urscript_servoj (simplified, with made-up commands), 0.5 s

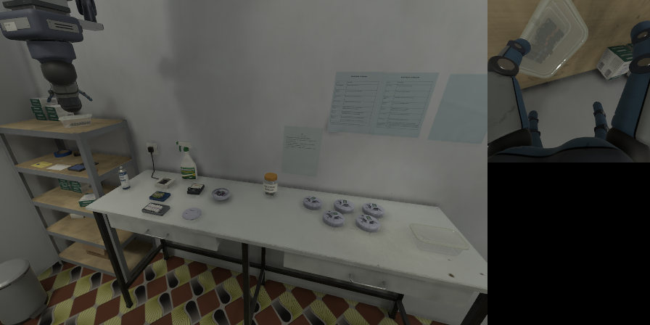R joints -54 58 86 0 -112 6, 371 502 524, 32 43 -85, 58 62 53, 148, tips 0 -80 147, 105 0 136, 0 84 147, -105 0 136. Torso joints 642. Base. Camera -674 -933 693, 88 26 -40, 28 -96 -2
servoj([-0.9346, 1.0074, 1.5019, -0.0053, -1.9505, 0.1090])
rq_move(3)
set_thumb([0.000, -0.080, 0.147])
set_index([0.105, 0.000, 0.136])
set_middle([0.000, 0.084, 0.147])
set_ring([-0.105, 0.000, 0.136])
set_torso([0.642])
set_base([0.000, 0.000, 0.0000])

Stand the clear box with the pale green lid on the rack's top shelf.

halt
